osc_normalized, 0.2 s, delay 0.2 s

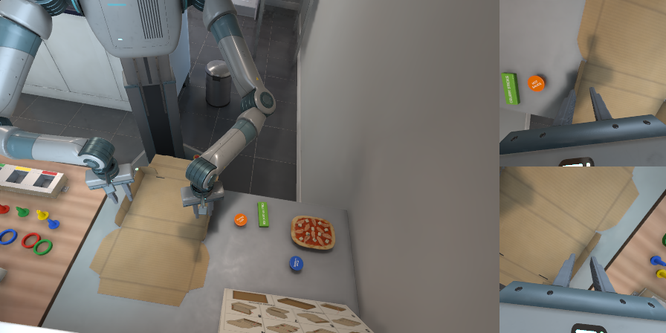R 512 -178 889, 0 1 -100, -4 -100 -1, 38. L 647 80 887, -1 0 -100, -6 -100 0, 35. Base. Camera 1060 -5 1757, -52 29 -80, 34 93 12

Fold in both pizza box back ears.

[0.048, -0.041, -0.010, 0.000, 0.002, -0.113, 0.41, 0.055, -0.015, -0.010, -0.003, 0.003, -0.096, 0.41, 0.000, 0.000, 0.000]
